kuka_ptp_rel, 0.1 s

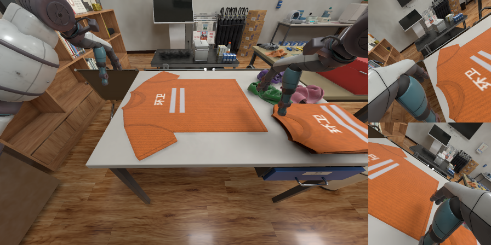R joints 88 64 -26 132 -115 99 -131, 623 -305 971, 0 0 -100, 100 0 0, 119, tips 21 -14 152, 30 130 154, 6 130 155. L joints 96 49 -31 107 53 -98 33, 798 320 979, 0 0 -100, -100 0 0, 119, tips 22 14 152, 30 -130 154, 6 -130 154. Torso joints 268. Base. Head 0 46. Camera 262 -2 1218, 70 0 -72, 0 -100 0

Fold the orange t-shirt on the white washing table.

R: PTP_REL {A1 -0.06, A2 0.06, A3 0.04, A4 -0.01, A5 0.03, A6 -0.07, A7 -0.03}
SET_base({forward 0.0, left -7.5, turn_left 0.01})
